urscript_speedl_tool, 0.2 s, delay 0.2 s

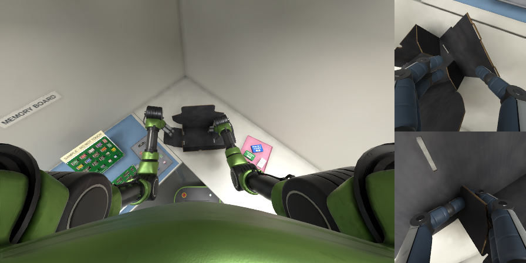R 112 922 469, -42 87 26, -88 -45 11, 0, tips 0 -1 140, 12 13 147, -12 11 147. L -194 807 411, 34 94 -9, -78 33 54, 49, tips 0 33 146, 12 -34 147, -12 -33 147. Base. Head 0 63. Camera 938, 0 89 45, 100 0 0

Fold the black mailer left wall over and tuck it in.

speedl(in_tool([0.000, 0.001, 0.001, 0.00, 0.00, 0.00]), a=5) # right
rq_move(255) # right
set_thumb([0.000, 0.000, 0.000]) # right
set_index([0.000, 0.000, 0.000]) # right
set_middle([0.000, 0.000, 0.000]) # right
speedl(in_tool([0.065, 0.076, 0.006, 0.25, -0.18, -0.45]), a=5) # left
rq_move(184) # left
set_thumb([0.000, -0.014, 0.000]) # left
set_index([0.000, 0.013, 0.000]) # left
set_middle([0.000, 0.014, 0.000]) # left
set_base([0.000, 0.000, 0.00])
set_head([0.00, 0.00])
